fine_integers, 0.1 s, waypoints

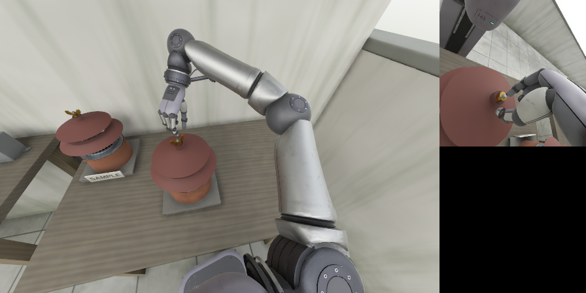R 459 -55 304, 0 0 -100, -70 71 0, 15, tips 13 20 105, 13 58 105, 5 37 62, -8 34 55. Base. Camera 123 -33 585, 61 -27 -75, -40 -92 0
45945,-5536,30378,-11932,29049,-16,1518,1269,1961,10460,1288,5813,10510,486,3664,6248,-828,3362,5532,0,0,0

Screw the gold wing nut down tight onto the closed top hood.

44453,-3732,29740,-12994,28595,-14,0,1389,2870,10243,1400,5003,10291,486,3665,6149,-828,3362,5332,48,-8,5
